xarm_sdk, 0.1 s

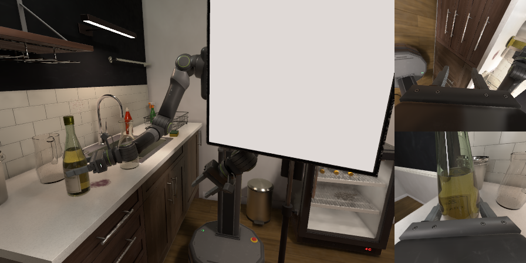R 643 -514 1039, 56 -80 -20, -82 -58 3, 77. L 549 -38 971, -14 -71 -69, 20 -70 68, 55. Camera 1213 131 1359, -94 -26 -24, -26 96 -1
right.set_servo_cartesian([642.6, -514.3, 1039.3, 172.2, -78.3, -47.1])
right.set_gripper_position(594)
left.set_servo_cartesian([548.7, -38.0, 970.8, 135.3, 13.7, 2.5])
left.set_gripper_position(424)

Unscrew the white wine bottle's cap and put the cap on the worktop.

right.set_servo_cartesian([633.2, -542.6, 1026.3, 176.9, -77.8, -54.8])
right.set_gripper_position(517)
left.set_servo_cartesian([548.0, -37.6, 971.3, 135.2, 13.6, 2.5])
